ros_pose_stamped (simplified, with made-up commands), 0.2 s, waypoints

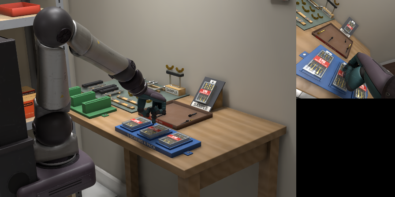R 417 -28 63, 0 -1 -100, 100 -2 0, 0, tips 21 44 80, 16 56 127, 6 43 74, -10 40 66, -22 39 60. Base. Camera -537 -1192 653, 60 74 -32, 77 -64 -4
pose: {position: {x: 0.4171, y: -0.0281, z: 0.0630}, orientation: {x: 0.715, y: 0.699, z: -0.001, w: 0.004}}
gripper: {position: 0.0000}
thumb: {thumb_x: 0.0213, thumb_y: 0.0443, thumb_z: 0.0801}
index: {index_x: 0.0158, index_y: 0.0565, index_z: 0.1268}
middle: {middle_x: 0.0059, middle_y: 0.0434, middle_z: 0.0743}
ring: {ring_x: -0.0101, ring_y: 0.0404, ring_z: 0.0663}
little: {little_x: -0.0224, little_y: 0.0388, little_z: 0.0598}
base: {forward: 0.0000, left: 0.0000, turn_left: 0.000}

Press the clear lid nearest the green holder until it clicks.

pose: {position: {x: 0.4181, y: 0.0224, z: 0.0657}, orientation: {x: 0.715, y: 0.699, z: 0.000, w: 0.004}}
thumb: {thumb_x: 0.0218, thumb_y: 0.0451, thumb_z: 0.0799}
index: {index_x: 0.0169, index_y: 0.0486, index_z: 0.1246}
middle: {middle_x: 0.0059, middle_y: 0.0434, middle_z: 0.0742}
ring: {ring_x: -0.0102, ring_y: 0.0404, ring_z: 0.0662}
little: {little_x: -0.0224, little_y: 0.0388, little_z: 0.0597}
base: {forward: 0.0002, left: -0.0002, turn_left: -0.001}
